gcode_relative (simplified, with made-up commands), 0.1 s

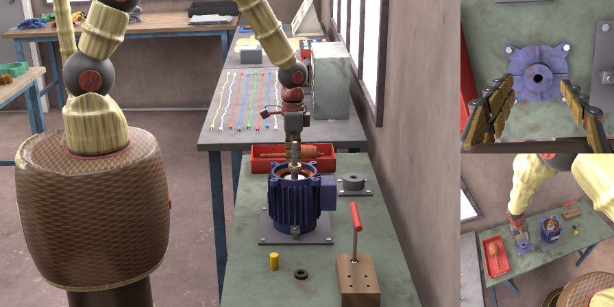R 575 52 86, 0 0 -100, -25 -97 0, 70. Base. Camera 153 -1464 796, 14 91 -39, 98 -18 -5

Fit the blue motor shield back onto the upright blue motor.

G91 G1 X0.3 Y-0.3 Z-7.4
